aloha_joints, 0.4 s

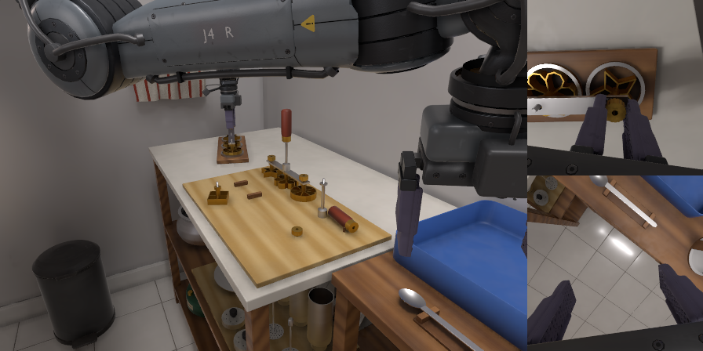R joints 20 1 21 82 14 -99 72, 530 -377 237, 9 13 -99, 96 -28 5, 94. L joints 19 66 -71 41 -38 17 61, 224 713 79, 0 -1 -100, 13 99 -1, 22. Torso joints 658. Base. Camera 347 -641 417, 0 92 -38, 100 -1 -3
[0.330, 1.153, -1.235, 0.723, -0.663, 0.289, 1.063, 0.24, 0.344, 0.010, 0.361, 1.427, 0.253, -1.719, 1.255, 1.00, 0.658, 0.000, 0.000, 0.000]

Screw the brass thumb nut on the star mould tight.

[0.440, 1.171, -1.496, 0.768, -0.537, 0.336, 0.315, 0.00, 0.344, 0.011, 0.361, 1.429, 0.253, -1.722, 1.255, 1.00, 0.657, 0.000, 0.000, 0.000]
